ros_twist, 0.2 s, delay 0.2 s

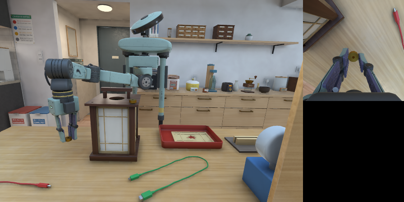R 826 -183 885, 0 0 -100, 86 -50 0, 24. Base. Camera 1322 183 1159, -97 -10 -24, -11 99 3

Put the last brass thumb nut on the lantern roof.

twist: {linear: {x: -0.084, y: 0.031, z: 0.166}, angular: {x: 0.02, y: -0.01, z: 1.94}}
gripper: {position: 0.000}
cmd_vel: {linear: {x: 0.000, y: 0.000}, angular: {z: 0.00}}
